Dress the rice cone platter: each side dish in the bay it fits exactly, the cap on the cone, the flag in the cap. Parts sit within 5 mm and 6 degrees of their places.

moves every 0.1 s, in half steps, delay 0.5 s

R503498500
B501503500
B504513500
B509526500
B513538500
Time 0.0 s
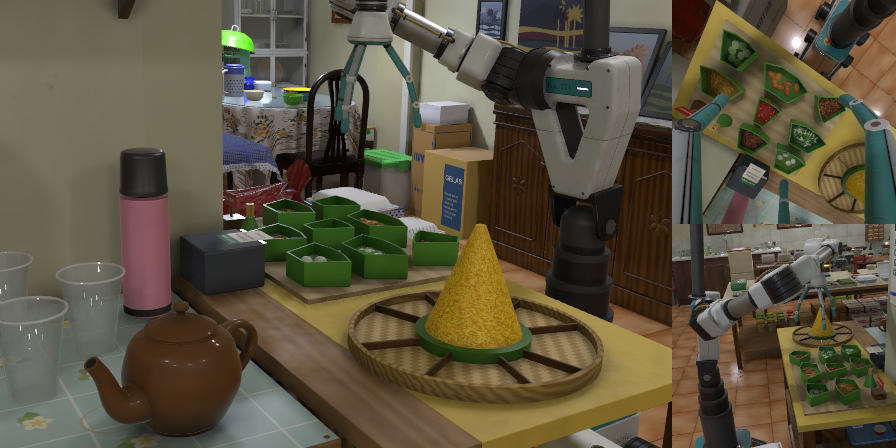C515 R517552636500600500555500417175t500404700i583548700m417548700e514494723

B516548500
B519556500
B521561500
B522562500
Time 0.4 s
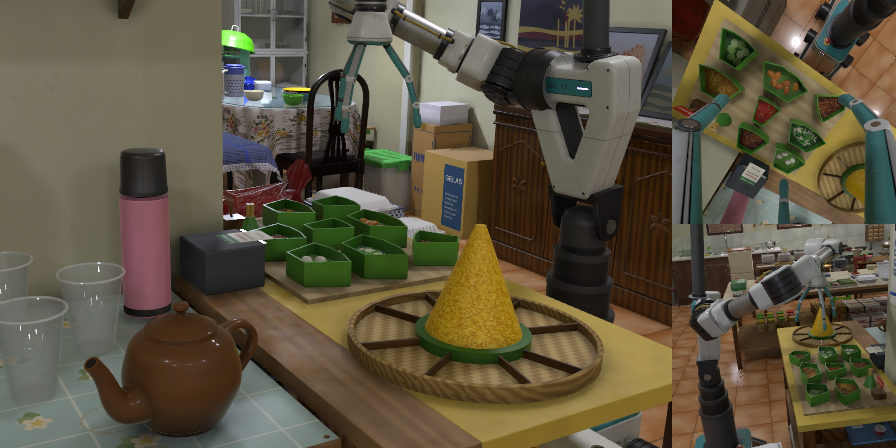C515 R517552634501600499555499417175t500404700i583548700m417548700e515494721

B521560500
B519556500
B517550501
B514541501
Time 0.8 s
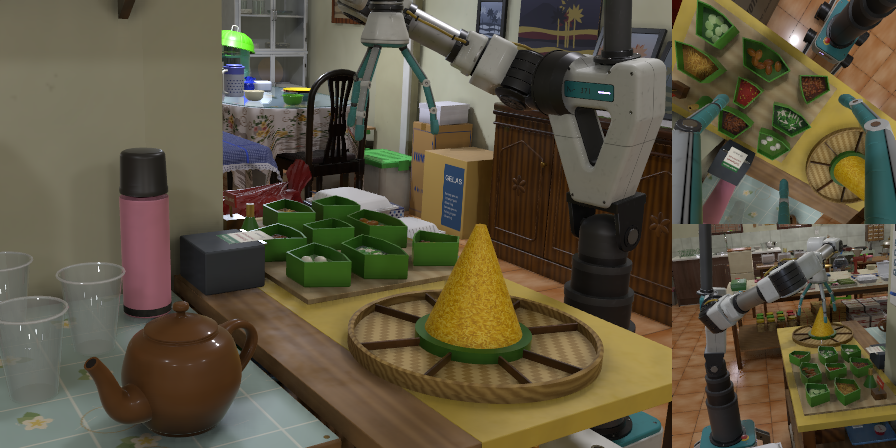C515 R524552611500600500555500417175t500404700i583548700m417548700e520493700

B510530500
B506517500
hold
hold
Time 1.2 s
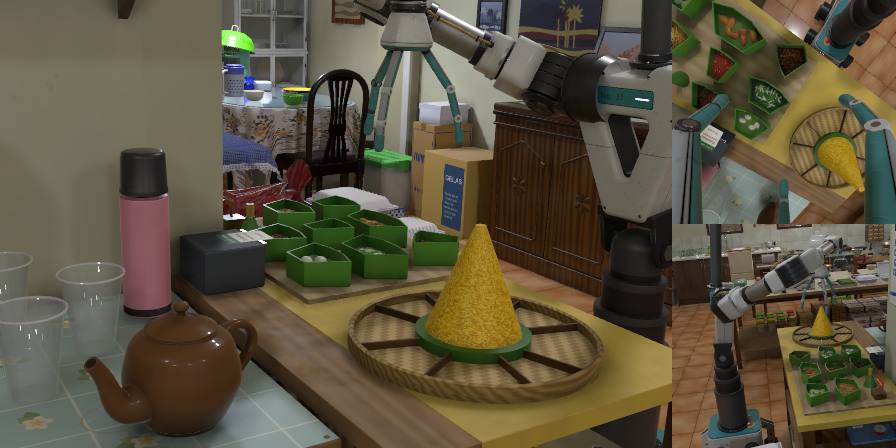C515 R531552585500600500555500417175t500404700i583548700m417548700e526493676

hold
hold
hold
hold
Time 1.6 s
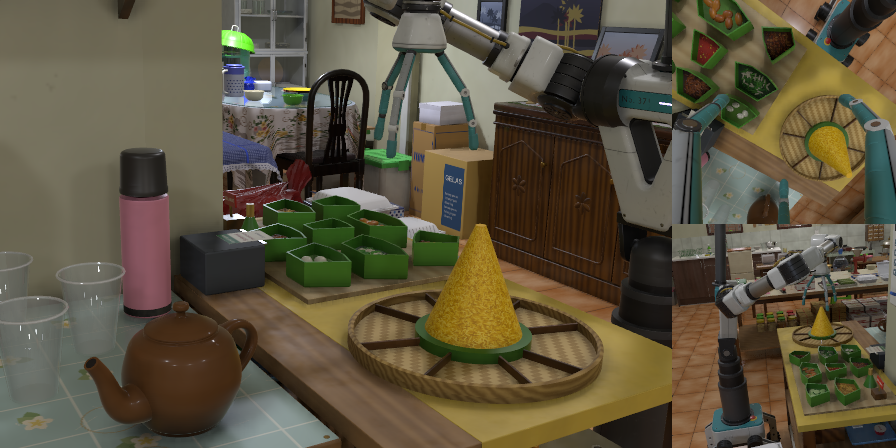C515 R534552574500600501555500417175t500404700i583548700m417548700e530494664

hold
hold
hold
hold
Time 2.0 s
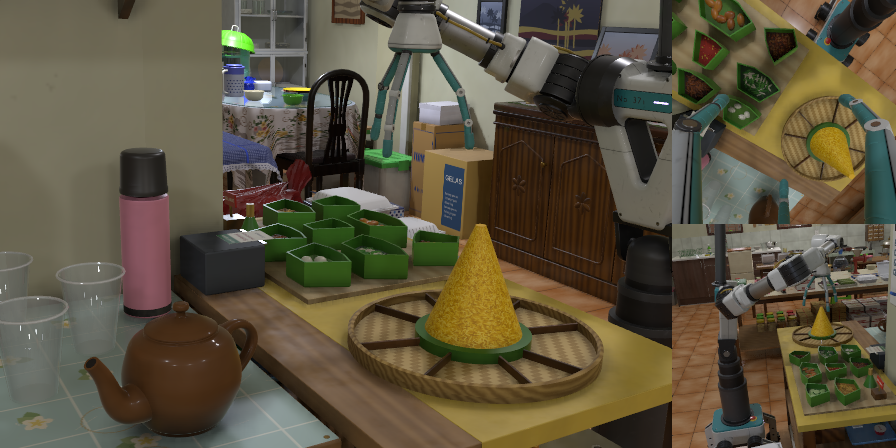C515 R533552576500600500555499417175t500404700i583548700m417548700e530494664

Rt500505500i496498500m504498500
Ri483490505m517490505
Rt500505500i478487506m522487506
Rt500502500i478487505m522487505
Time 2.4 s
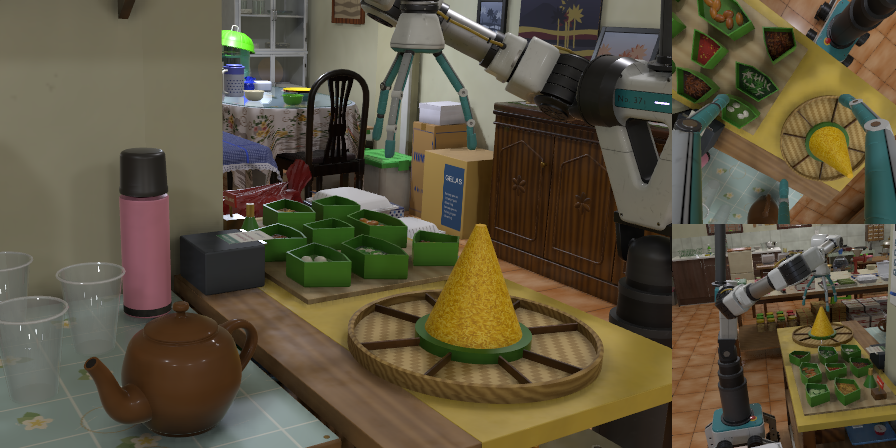C515 R533552575500600500555500417175t500404700i583548700m417548700e530494662

Ri482489503m518489503
Ri486492501m514492501
Ri489494500m511494500
Ri492496499m508496499
Ri493496498m507496498
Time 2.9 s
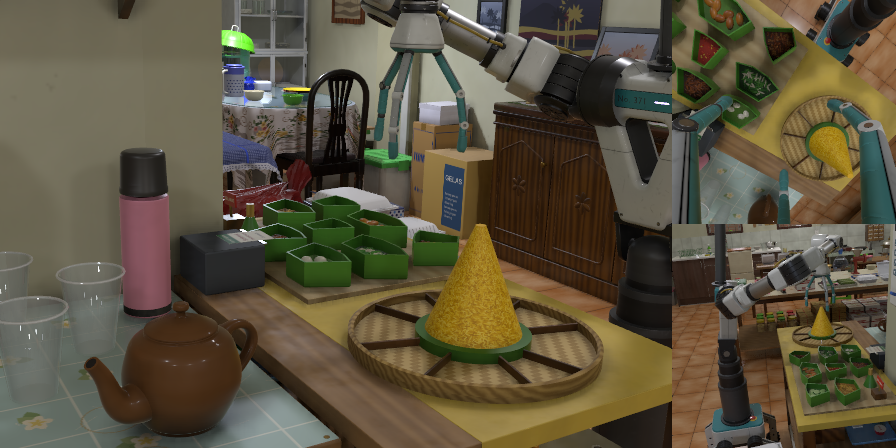C515 R533552575500600500555500417148t500409700i565537705m435537705e530494663

Ri494497498m506496498
Ri494496498m506496498
Ri494496497m506496497
Ri494496497m506497497
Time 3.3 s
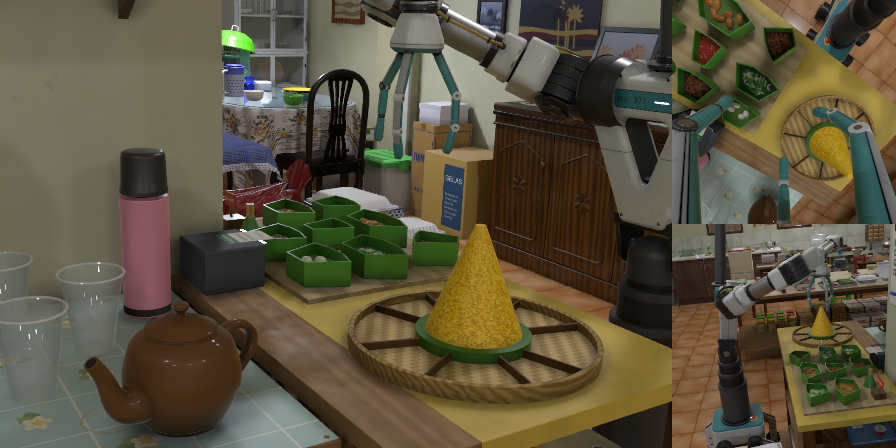C515 R533552575500600500555500417120t500410700i547527706m453527706e530494663

Ri494497497m506497497
Ri495498498m505498498
hold
R506496499
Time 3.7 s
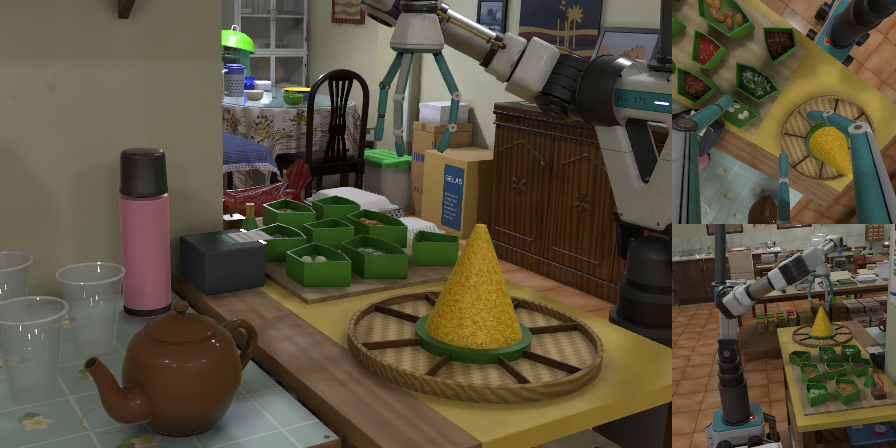C515 R533552575500600500555500417107t500410700i539523703m461522703e530494663

R507496498
hold
hold
hold
hold
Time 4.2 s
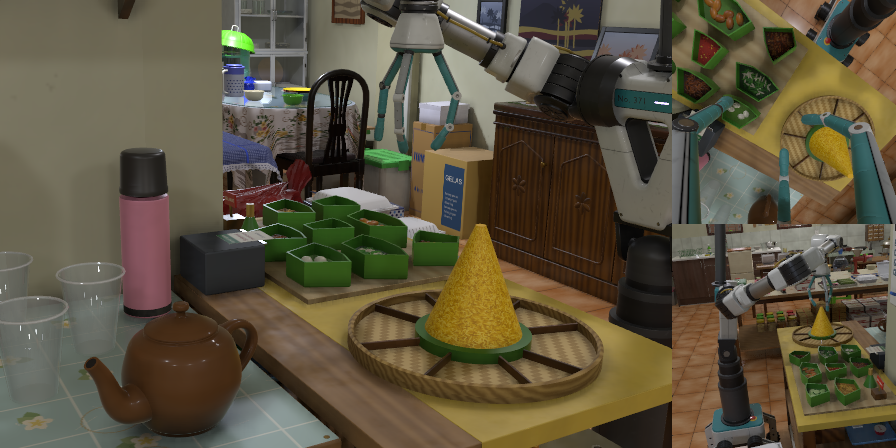C515 R533552575500600500555500417095t500410700i531518700m469518700e530494663

R498502513500496500500
R492508529500492500500
R480518552500486500500
R469526574500478500500
R455536599500468500500
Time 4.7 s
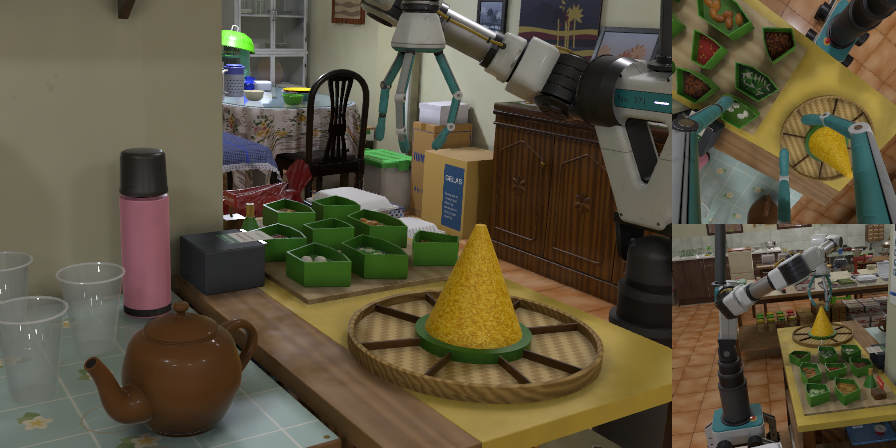C515 R534552575500600500555500417095t500410700i531518700m469518700e530493662

R449544618500456500500
R442548634502446501500e518566625
R439550641502438501500e529566627
R438552643502434501500e537568626
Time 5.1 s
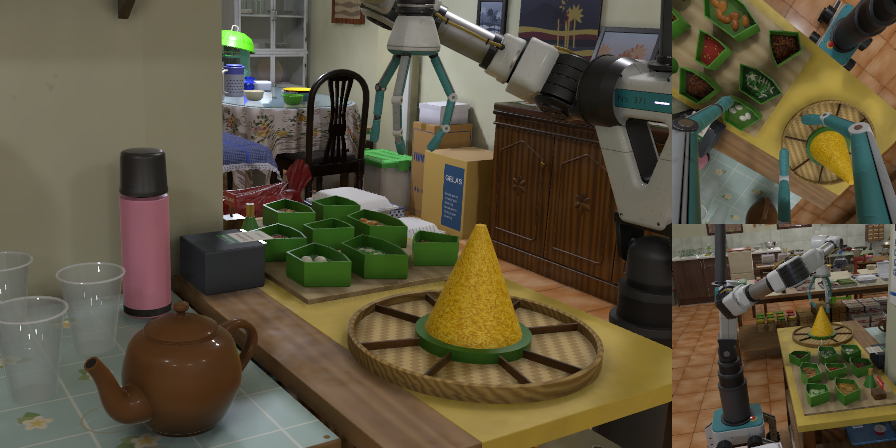C515 R532554580500600500559500419095t500410700i531518700m469518700e530495666

R437552645502430501500e543572621
R437554645502426501500e549570612
R437554645502424501500e554568603
R437554645502424501500e558564597
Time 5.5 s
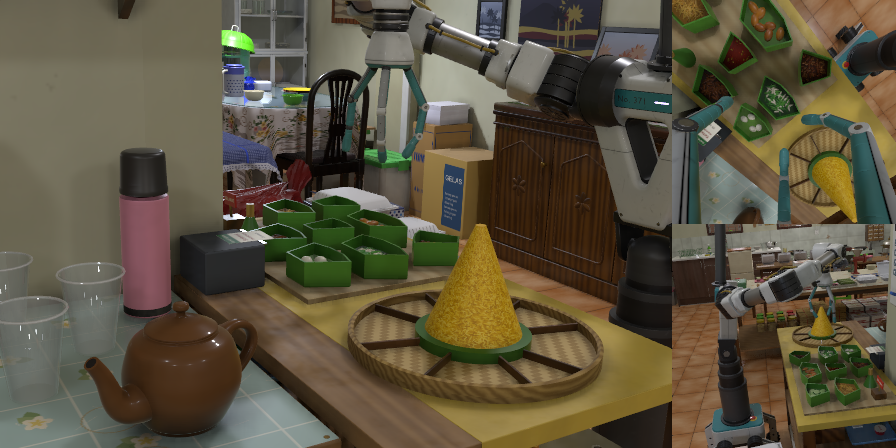C515 R523561598500600500577500436095t500410700i531518700m469518700e530504683

R437554645502426501500
R437554645502428501500
R437554645502430501500
R438552640502434501500
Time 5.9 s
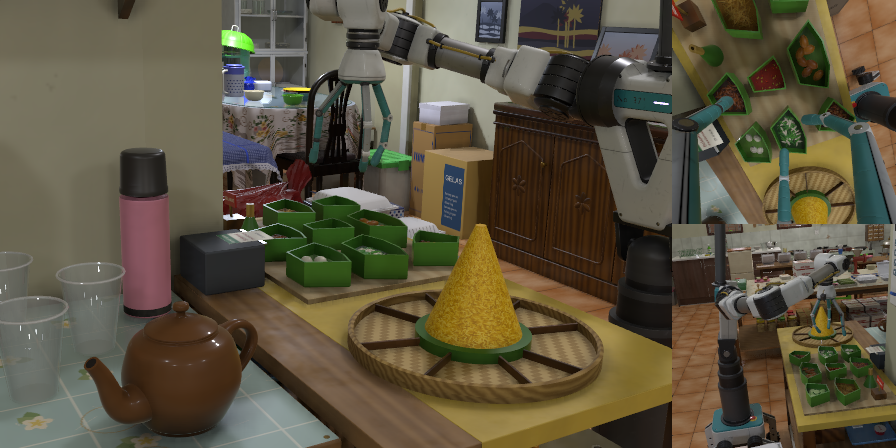C515 R511571624500600500597500474095t500410700i531518700m469518700e539517706

R441552635502440501500
R446550622502450501500
R455546606500460503500
R464542587500470503500
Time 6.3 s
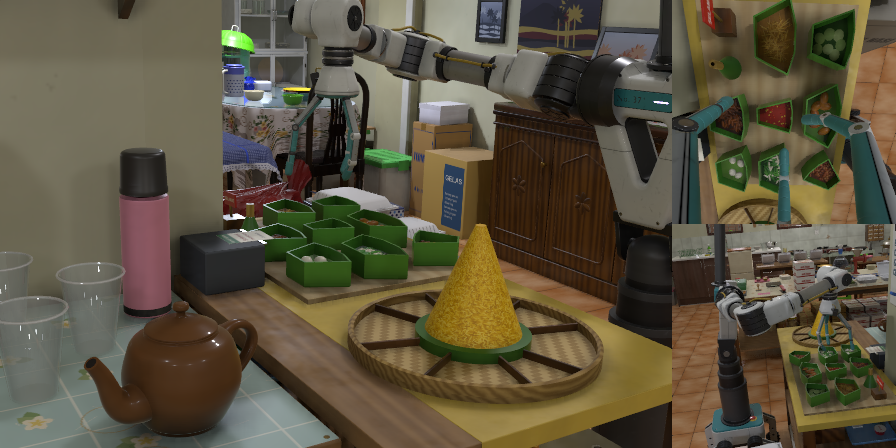C515 R502578644500600500600500508095t500410700i531518700m469518700e546524716

R473538567500478503500
R481534546502486501500
R489526529
R495516514
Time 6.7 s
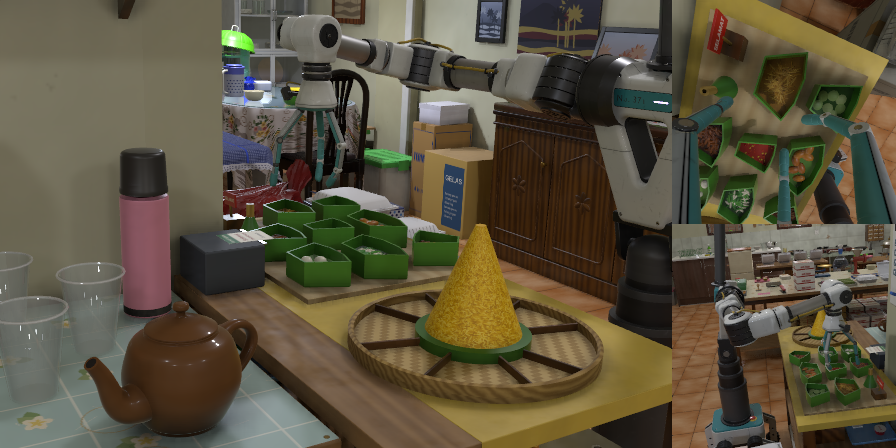C515 R492587664501600500592499539095t500410700i531518700m469518700e554531725

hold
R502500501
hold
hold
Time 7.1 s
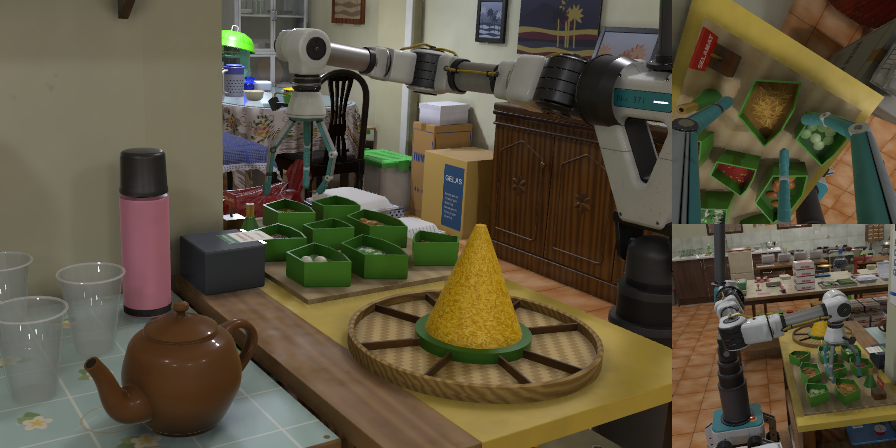C515 R487594675500600500587500550095t500410700i531518700m469518700e558534728

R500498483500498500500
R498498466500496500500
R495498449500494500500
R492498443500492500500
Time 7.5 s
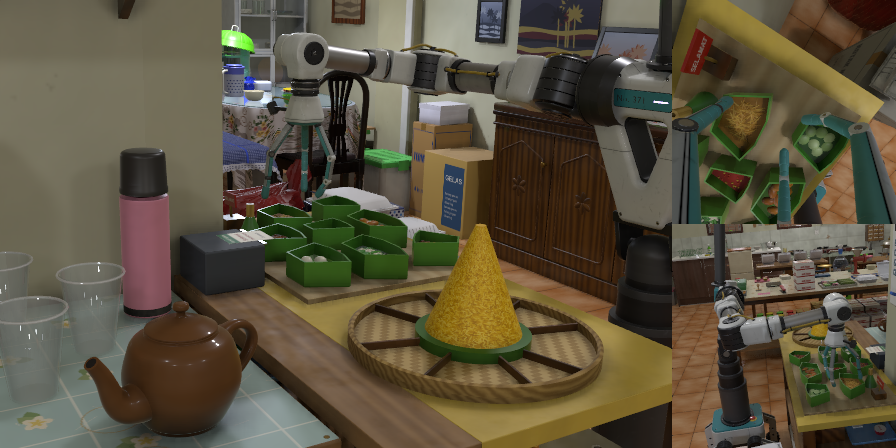C515 R486595676500600500586500550095t500410700i531518700m469518700e558534728

R494498446
R496500455500494500500
hold
R502498484
R502496494
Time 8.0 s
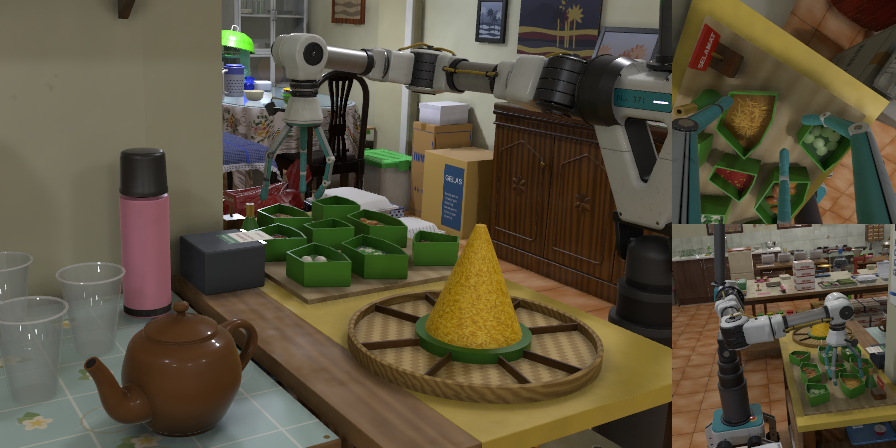C515 R486596673500600500586500552095t500410700i531518700m469518700e556533727

R502496497499500502500
hold
hold
R503508500
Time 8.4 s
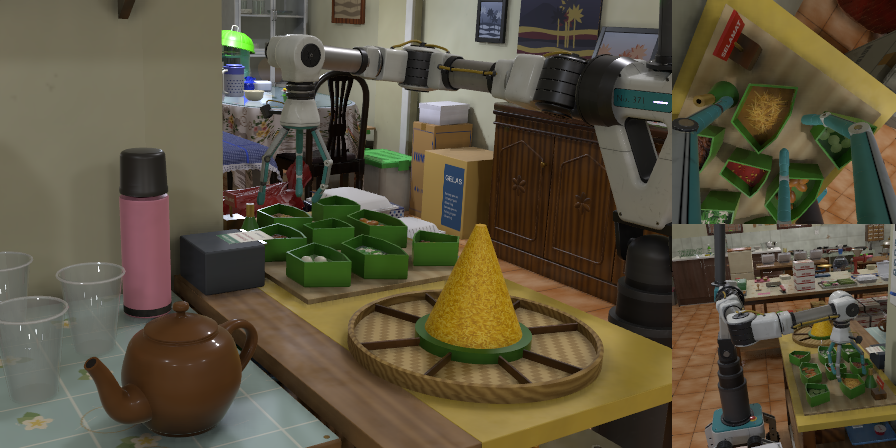C515 R484596665500600501584499555095t500410700i531518700m469518700e552531723

R503522500
R504536501
R504542501
R503540500
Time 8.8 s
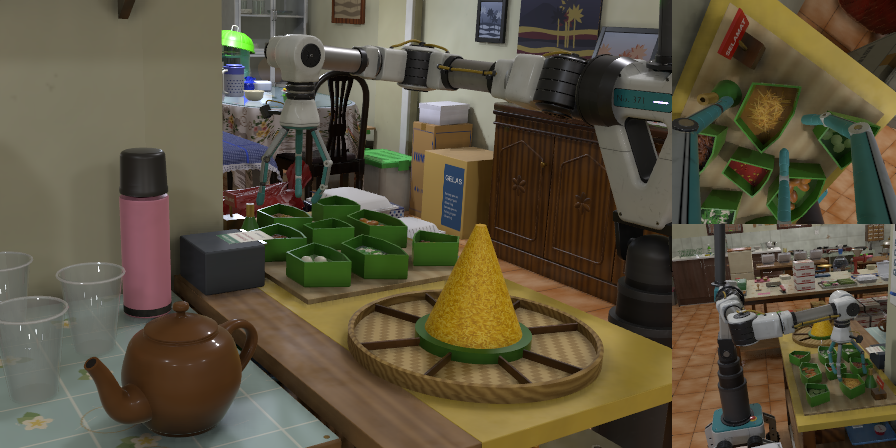C515 R484596664500600500584500555095t500410700i531518700m469518700e552531723

R503532500
R503520500
hold
hold
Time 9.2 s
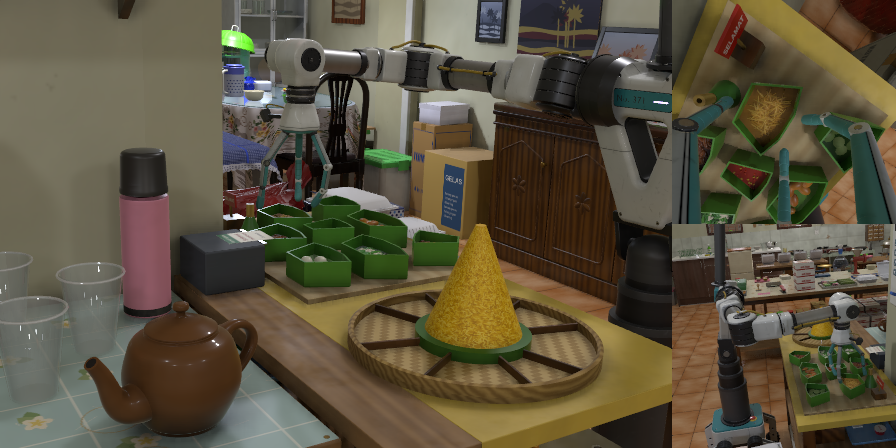C515 R484599664500600500584500555095t500410700i531518700m469518700e552532723

hold
hold
Rt500509501i488493500m512493500
hold
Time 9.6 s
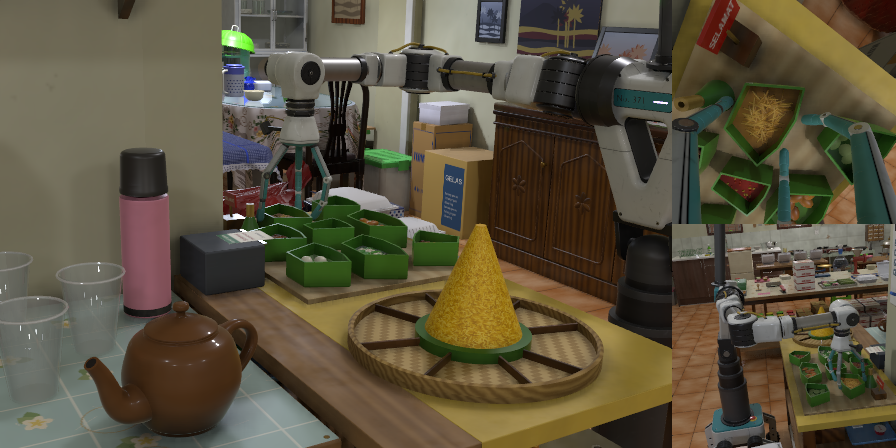C515 R484605665500600500584500555095t500410700i531518700m469518700e552533723

Rt500509500
Rt500507500
Rt500507499i496496499m504497499
Rt500509499i495495498m505495498
Rt500512500i494492498m505493498
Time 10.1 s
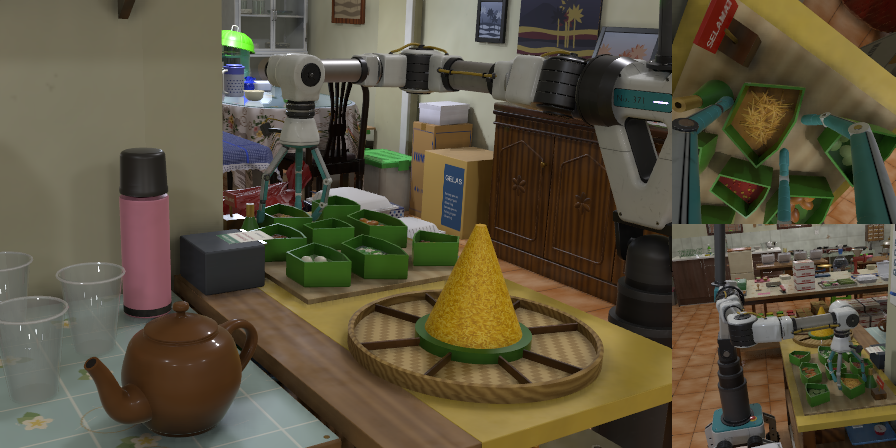C515 R484605665500600500584500555090t500412700i529517700m471517700e552533723

Rt500518501i494491497m506491497
Rt500525502i494489497m506489497
Rt500525502i493487496m507488496
hold
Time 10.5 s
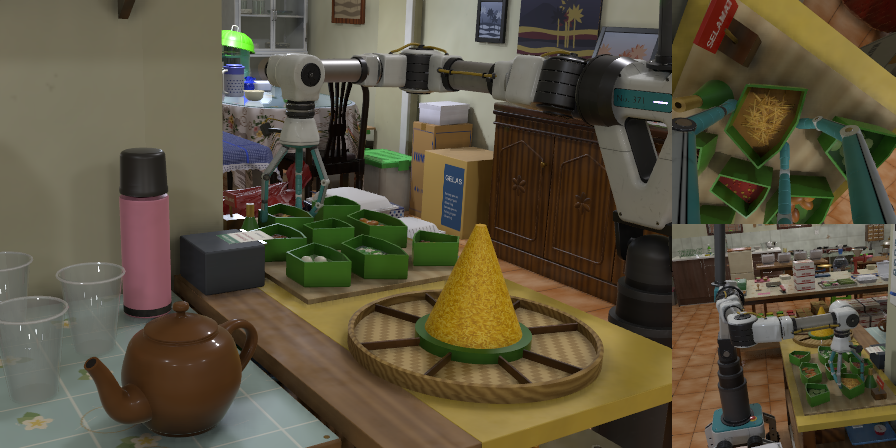C515 R484605665500600500584500555073t500419699i520513700m480513700e552533723

Rt500512502i499496500m500497500
Rt500519503i499494500m501494500
Rt500522503i499492499m501492500
R503494500t500525502i498487498m502487499
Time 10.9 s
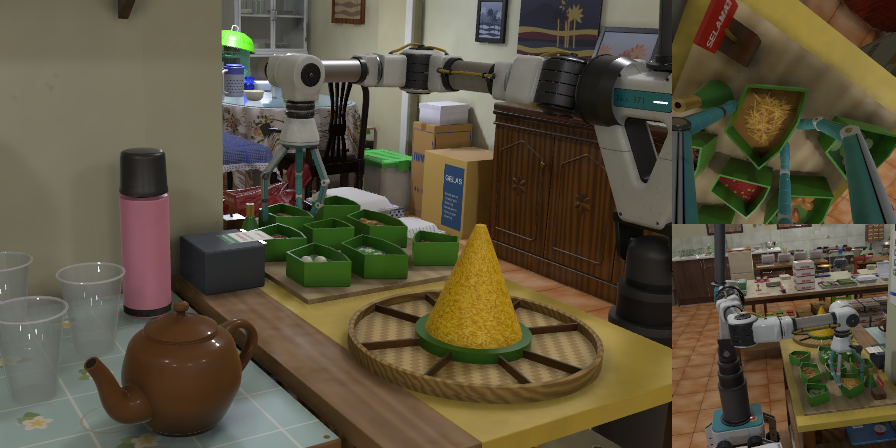C515 R484605665500600500584500555071t500422698i520514700m480513700e552533723

R503482500t500525502i497482496m503482497
R504466498i496479495m504478495
R507440493
R515422483500498500500
R530412462500494500500
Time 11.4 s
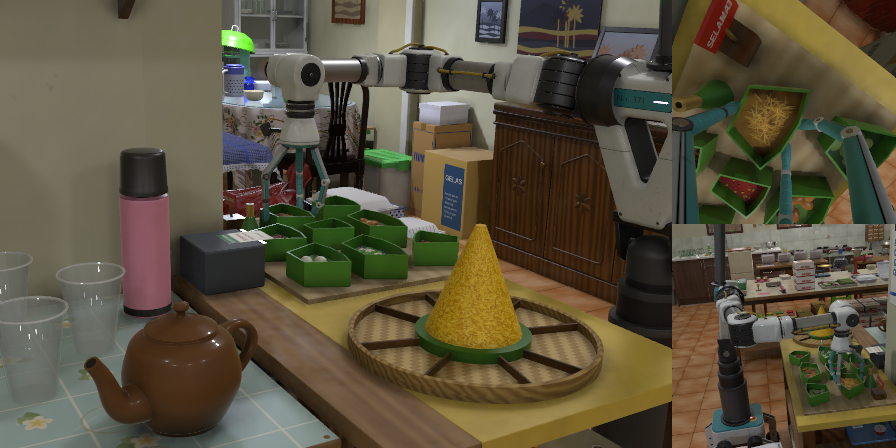C515 R484605665500600500584500555072t500424699i520516701m480516701e552533723

R546414440500490500500
R566428412500484500500
R582446391500480500500
R593466375501474498500
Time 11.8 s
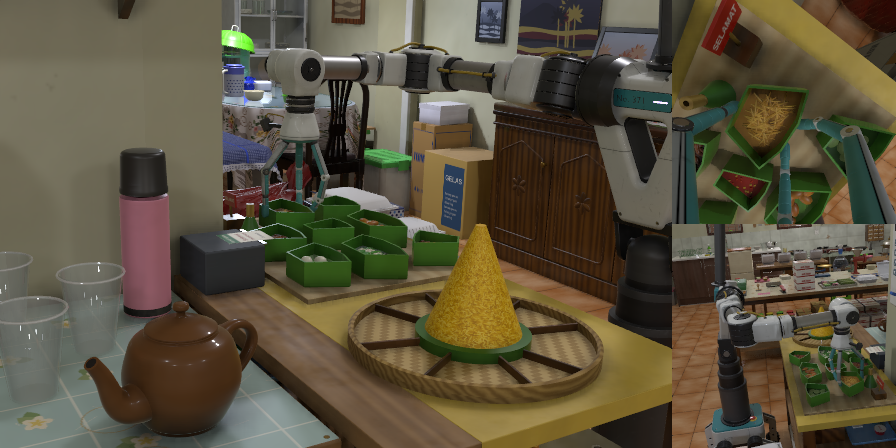C515 R485602665500600500584500555071t500422699i520514700m480513700e552532723

R599482367501472498500e457476457
R602490364501468498500
R603494362500466500500
R603496362498464499500
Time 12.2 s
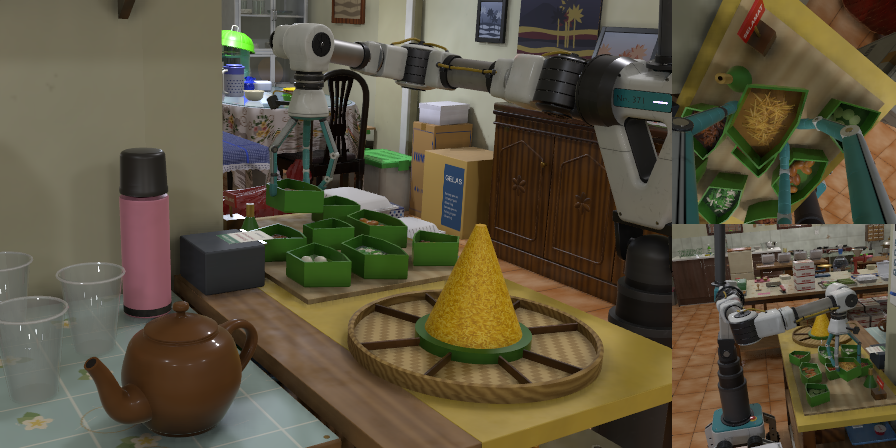C515 R490589657500600500581500558071t500422699i520513700m480513700e550530722

R603498362498462499500
R603498362500462497500e442474403
R603496362500462497500e444466393
R603496362500462497500
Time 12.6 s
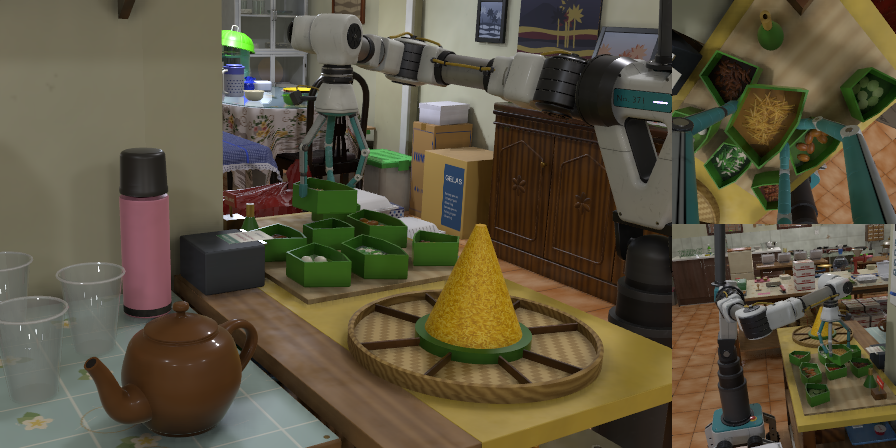C515 R504585637500600501572499570071t500422699i520513700m480513700e544527715

R603496362498462499500
R604498363498464499500
R603498362498466499500e463480357
R600500365498468499500e473480354
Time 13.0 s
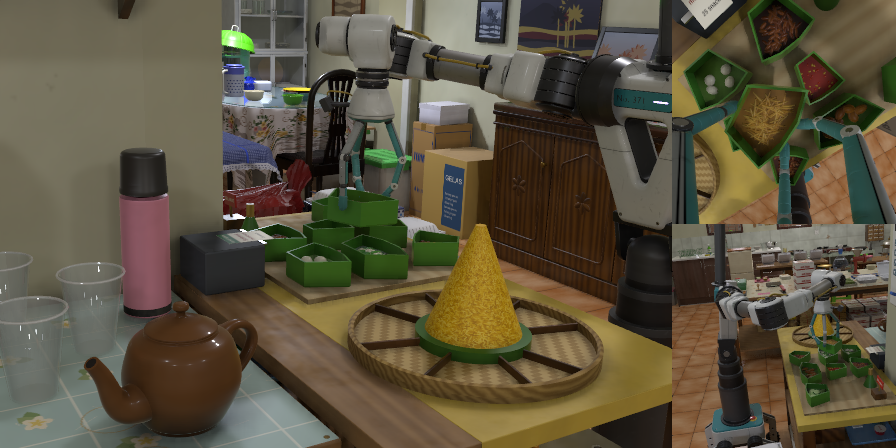C515 R520585615500600501556499583071t500422699i520513700m480513700e535522701

R597504373500472500500e483480354
R587510388500476500500e491488370
R576516402500482500500
R559526422498488499500
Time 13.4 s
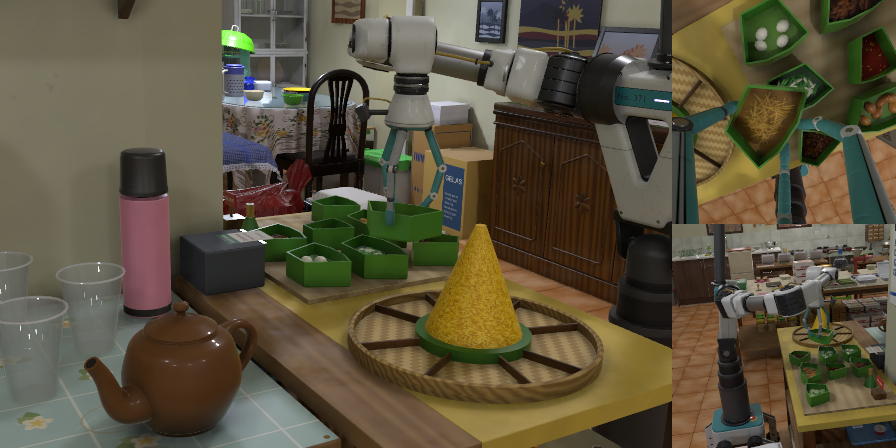C515 R536585593500600502538498592071t500422699i520513700m480513700e526517680

R545532441497492500500
R530532462497494500500
R520526480
R509516491
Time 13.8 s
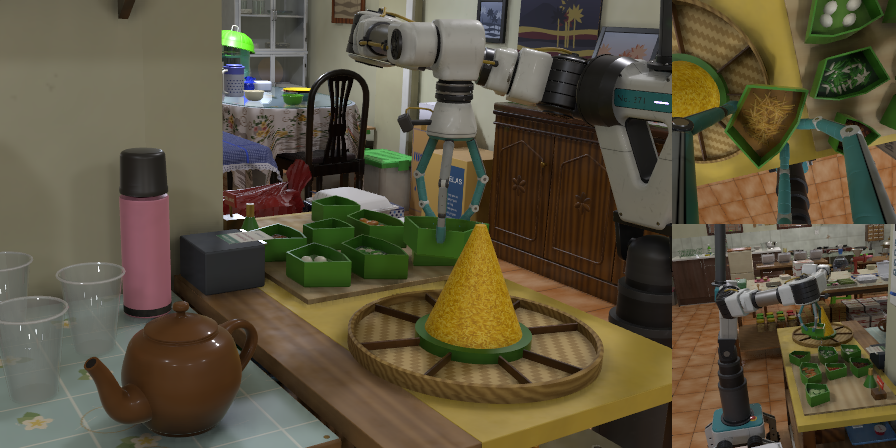C515 R551586573500600502522498597071t500422699i520513700m480513700e523513655

R504508498
hold
hold
hold
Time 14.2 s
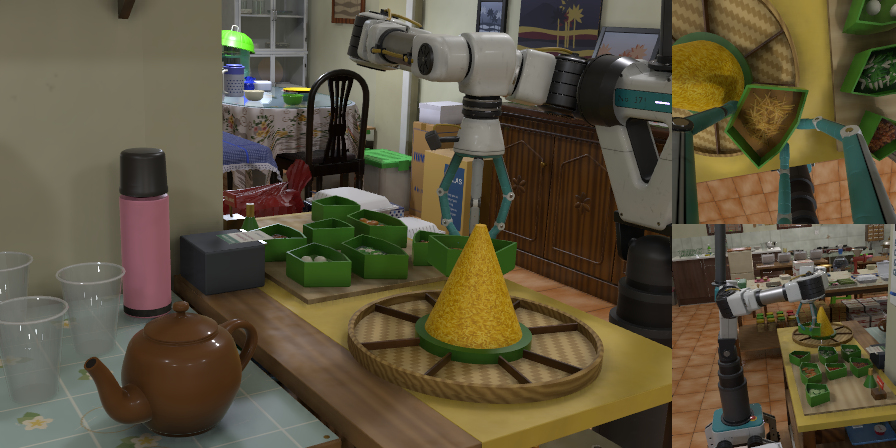C515 R559591562500600502517498599071t500422699i520513700m480513700e523515642

R503504500501500498500
R503512500
R503524500
R503532500
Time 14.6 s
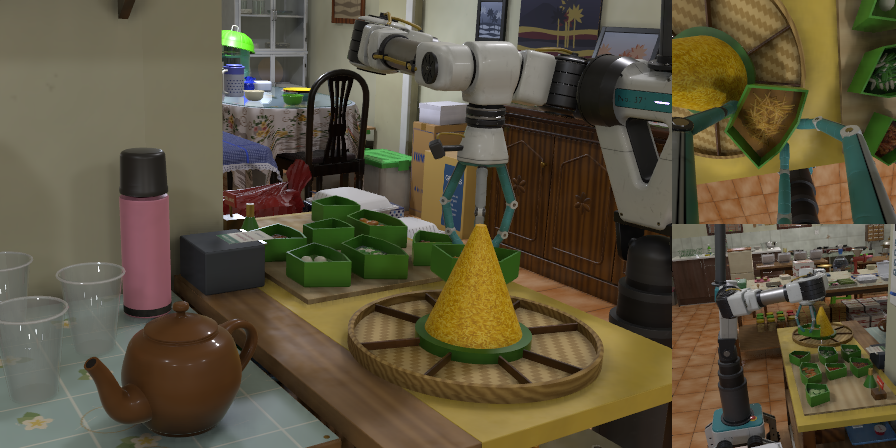C515 R559593561500600502516498599071t500422699i520513700m480513700e523516641

R503536500
R503536500
R503532500
R503528500
R503524500
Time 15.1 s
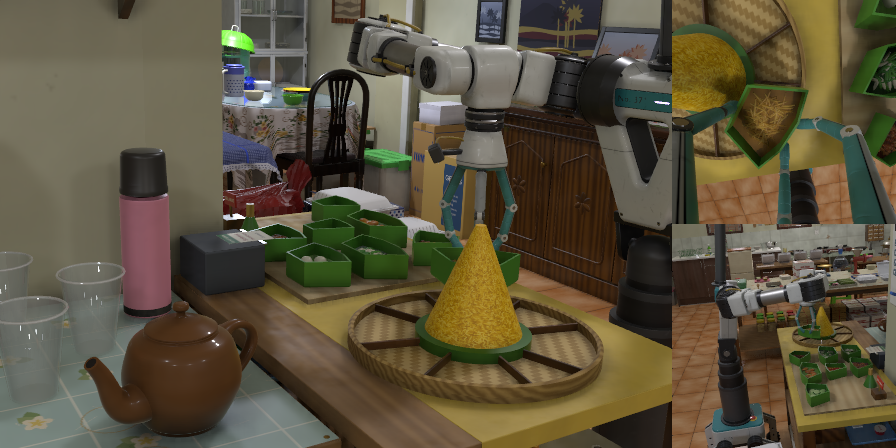C515 R559595561501600502516498599071t500422699i520513700m480513700e522517640

R503520500
R503514500
R503508500
R503504500
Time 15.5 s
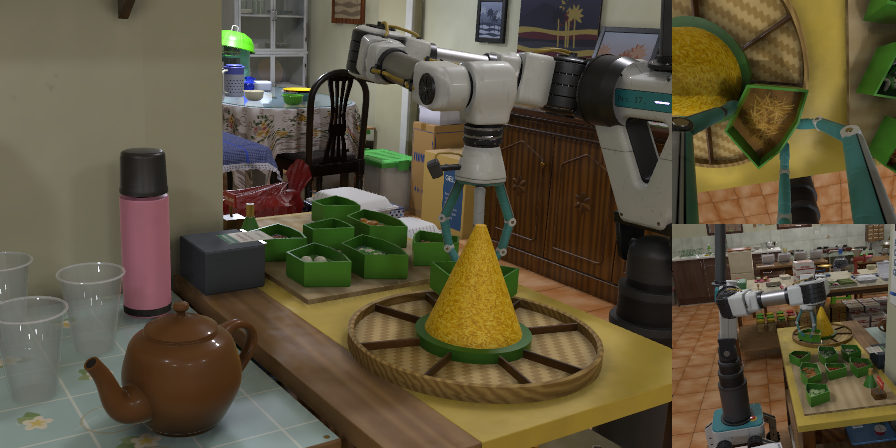C515 R559601561501600502516497599071t500422699i520513700m480513700e522520640

hold
hold
hold
hold
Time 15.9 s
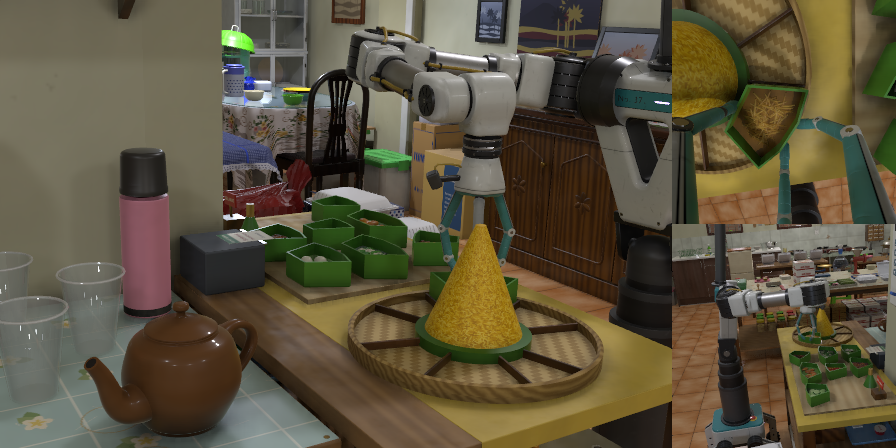C515 R559605561501600502516498599071t500422699i520513700m480513700e522522640

Rt500490500i511507500m488507500
Ri514508500m486508500
Rt500489499i514508500m486508500
Rt500491499i510506500m490506500
Rt500499500i501500500m499500500
Rt500502501i497498500m503498500
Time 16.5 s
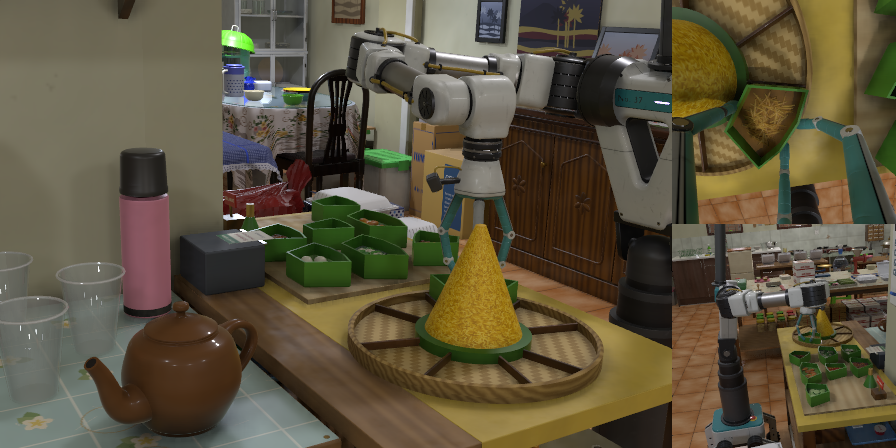C515 R559606561501600502516498599071t500422699i520513700m480513700e522523640

Rt500505501i495497500m505497500
Rt500504501m504498500
Rt500502500i499498500
Ri500499500
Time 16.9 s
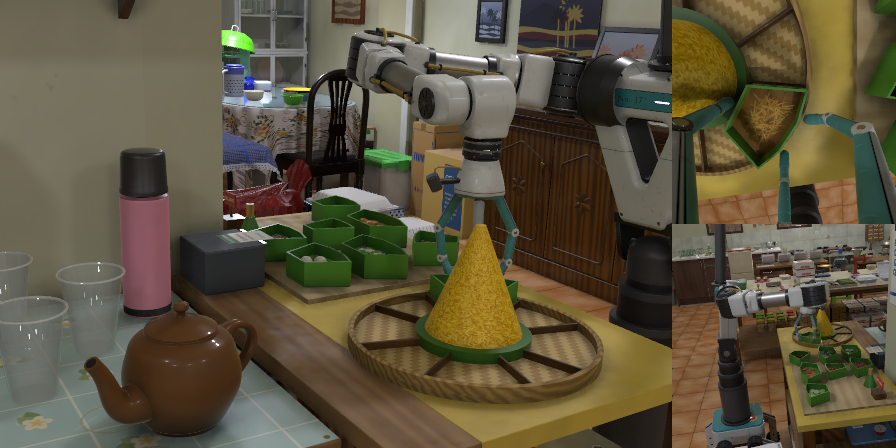C515 R560606561501600502516498599100t500411698i534521699m465521700e522523640

hold
hold
R503482500
R502466501e501482508
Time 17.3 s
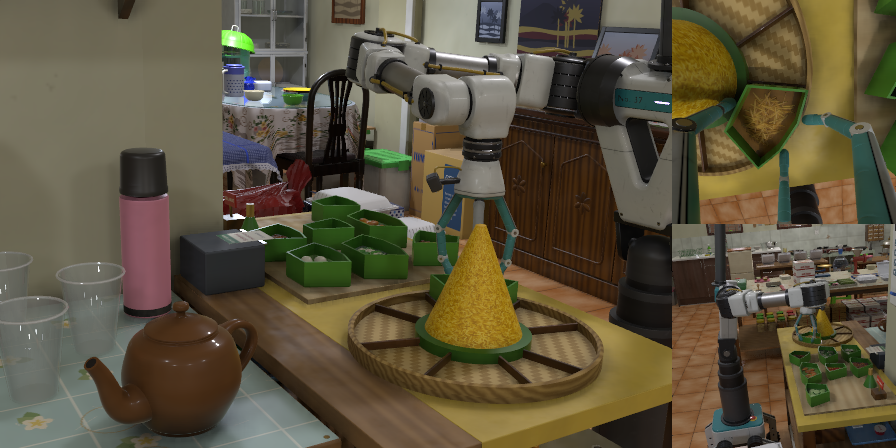C515 R559606561501600502516498599092t500415700i531519699m469519700e522523640

R499444512e502470521
R494434525500502500500e502464538
R484434553500506500500
R473444582500512500500
R459458614500518500500
R450472640500524500500
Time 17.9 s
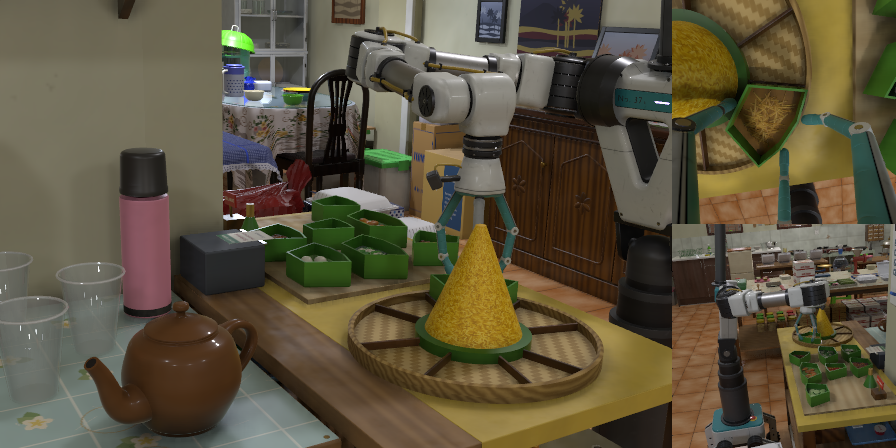C515 R559604561501600502516498599091t500415699i531518699m469518700e522522640

R446484656500528500500
R444492662500530500500
R443496664500534500500e558528696
R443498664502536501500
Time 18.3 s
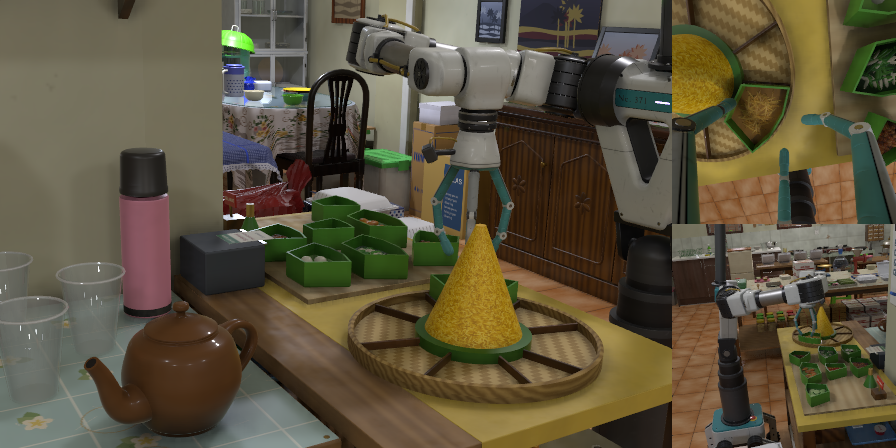C515 R557595568501600502518498598091t500415699i531518699m469518700e522517648

R444498665502538501500
R444498665502538501500
R443498664502538501500
R443498664502538501500
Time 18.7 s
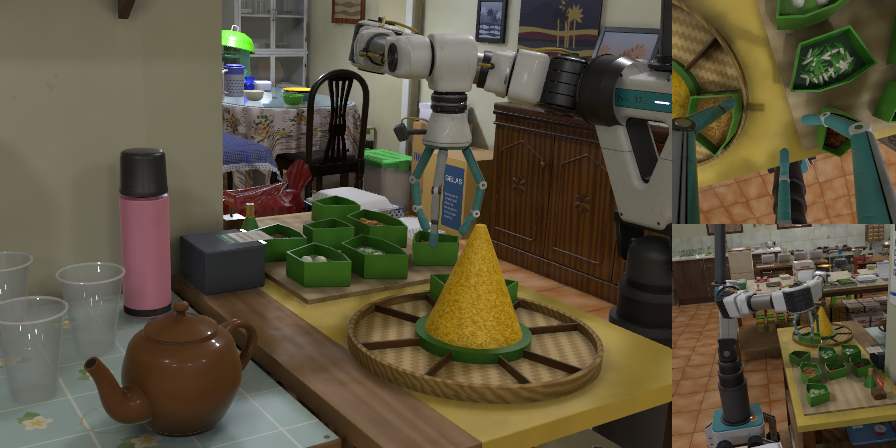C515 R548591591501600500532499595091t500415699i531518699m469518700e525519676

R443498664502538501500
R444498665502538501500
R444498665503538502500e620546590
R444498665503536502500e611544576
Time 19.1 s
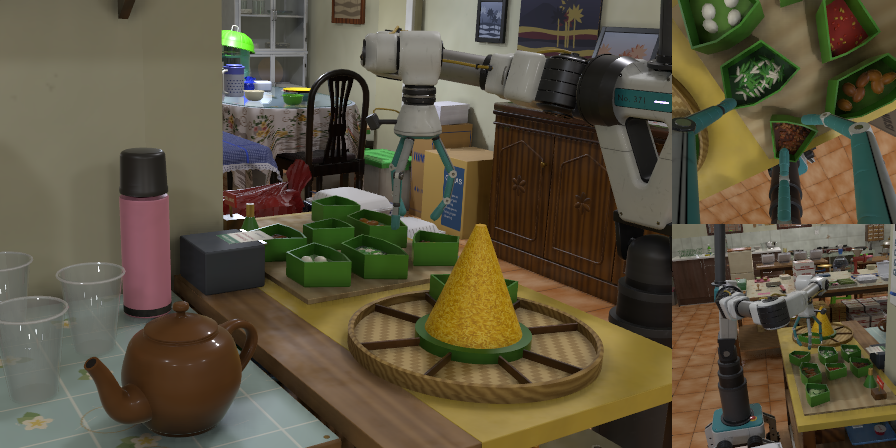C515 R539591617501600500550500587091t500415699i531518699m469518700e537524705

R445498660503532502500
R446500656502530501500
R452502641502524501500
R457506624502520501500
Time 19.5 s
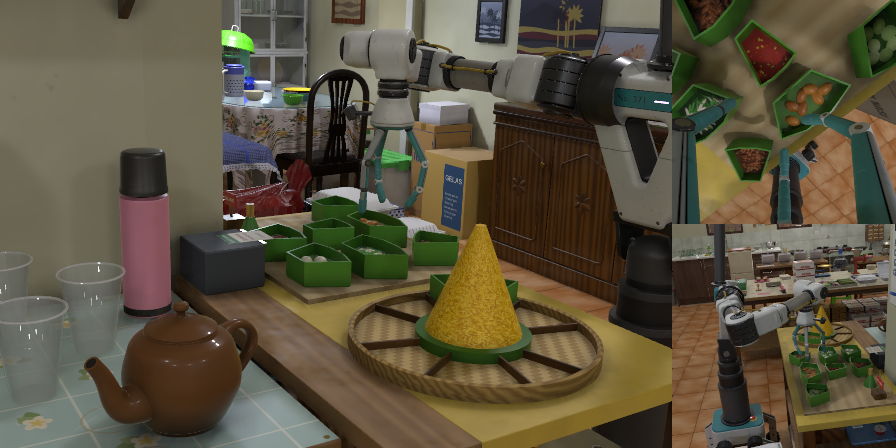C515 R529591642501600499567500574091t500415699i531518699m469518700e556532726

R466510601502516501500
R473514582502512501500
R482516556
R489516536502504501500
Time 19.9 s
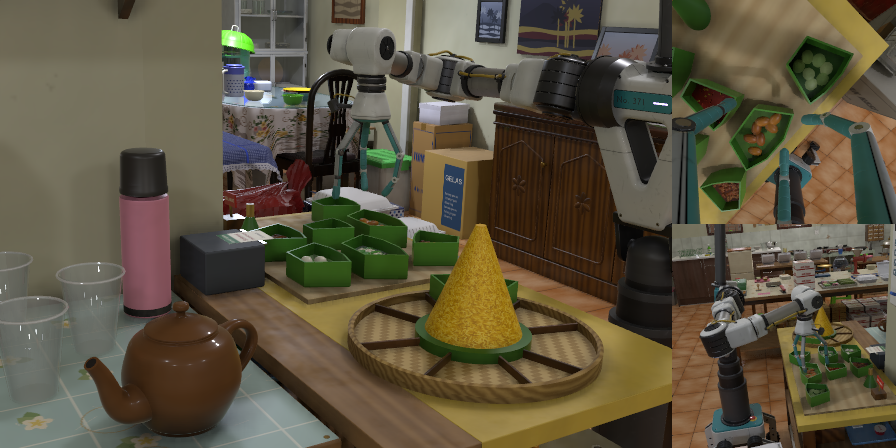C515 R520591668501600499579500561091t500415699i531518699m469518700e572538737

R497512518
hold
R502500501
hold
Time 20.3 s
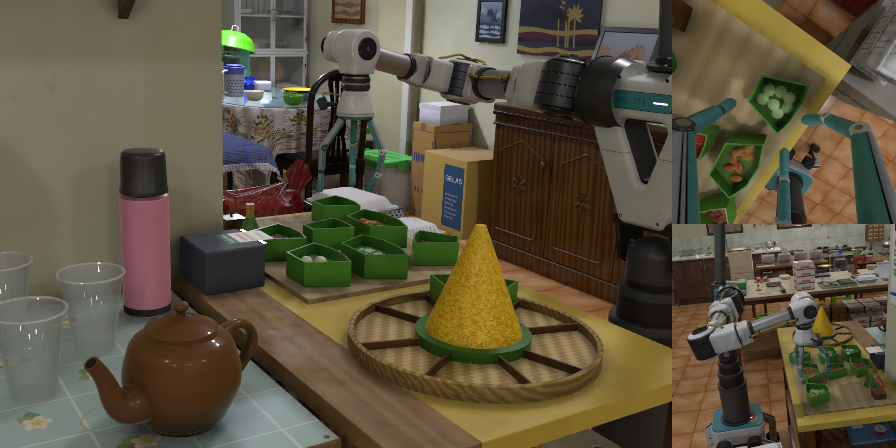C515 R513593686501600499585500553091t500415699i531518699m469518700e581540741

hold
hold
hold
R501496498
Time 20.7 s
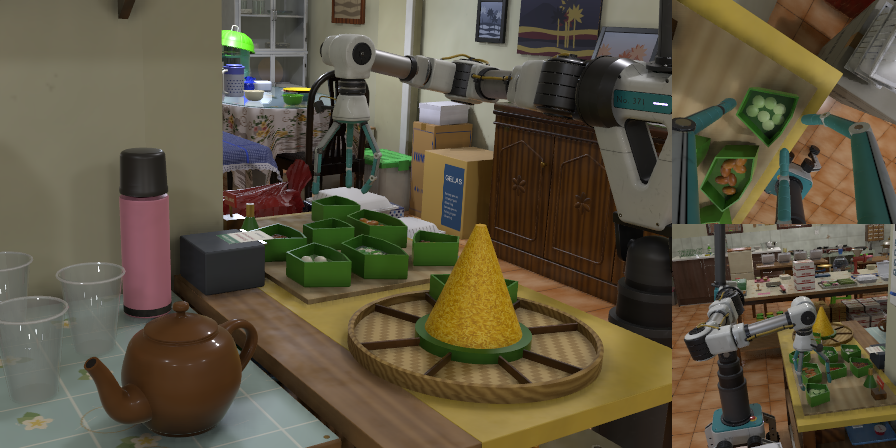C515 R511596691500600500586500551091t500415699i531518699m469518700e583540742

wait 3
R501508498
R501522498
R501536498
R501542498
R501540498
R501532498
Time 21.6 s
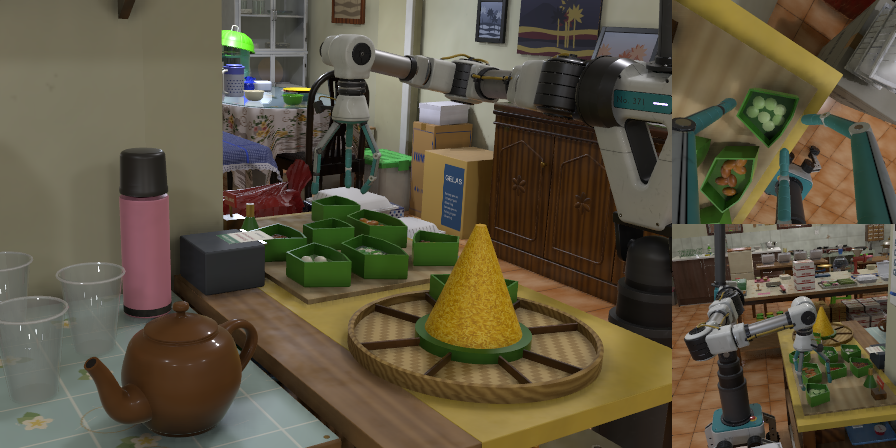C515 R511596691500600500586500551091t500415699i531518699m469518700e582540742

R503520500
hold
hold
hold
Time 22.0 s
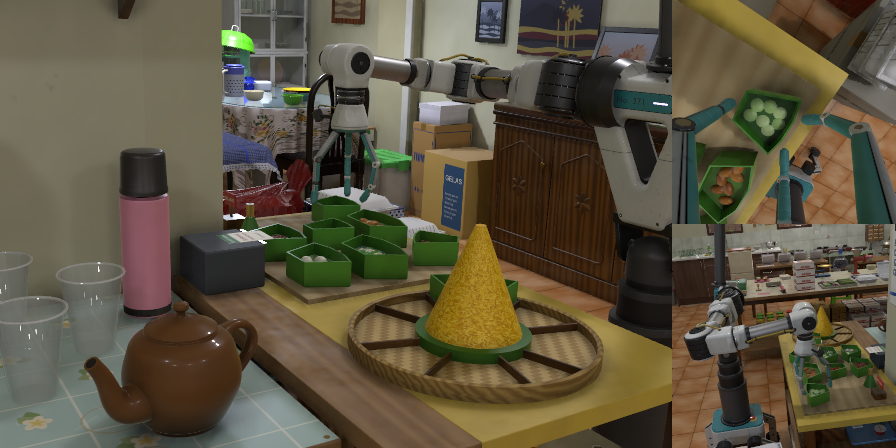C515 R511601690500600500586500551091t500415699i531518699m469518700e583540742

hold
Rt500512501i488493500m512493500
hold
Rt500512500
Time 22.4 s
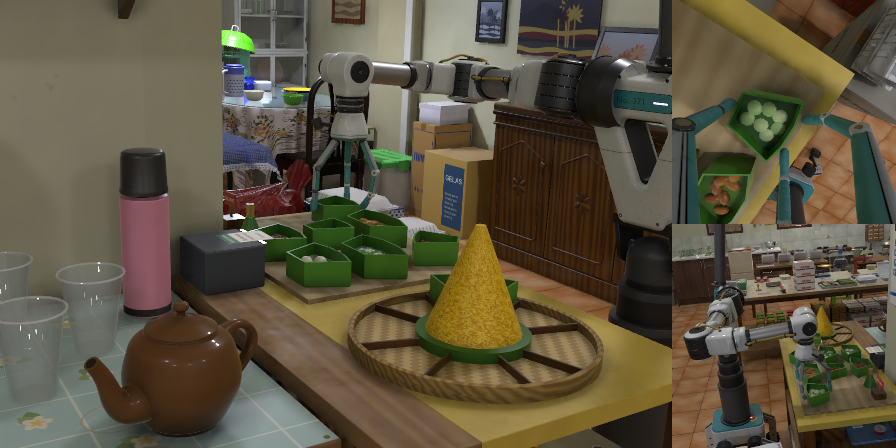C515 R511605690500600500586500551091t500415699i531518699m469518700e583539742

Rt500512500i491494499m508493498
Rt500513500i487490497m512489496
Ri484487496m516485494
Ri484484495m517483494
Ri483483493m517482493
